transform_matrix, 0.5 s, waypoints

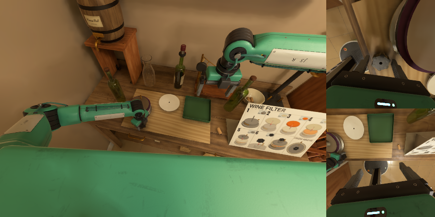R 469 -189 387, 0 0 -100, 0 -100 0, 110. L 465 161 33, 0 0 -100, 84 -55 0, 66. Base. Head 3 58. Camera 125 3 801, 52 3 -85, 5 -100 0
right matrix: 1.000 0.000 -0.002 0.469 0.000 -1.000 -0.001 -0.189 -0.002 0.001 -1.000 0.387; gripper: 0.110
left matrix: 0.546 0.838 0.003 0.465 0.838 -0.546 0.005 0.161 0.006 0.000 -1.000 0.033; gripper: 0.066
base: 0.000 0.000 0.000
head: 0.053 1.014

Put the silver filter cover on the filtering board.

right matrix: 1.000 0.000 -0.001 0.469 0.000 -1.000 -0.001 -0.189 -0.001 0.001 -1.000 0.387
left matrix: 0.897 0.443 0.005 0.471 0.443 -0.897 0.001 0.162 0.005 0.001 -1.000 0.120
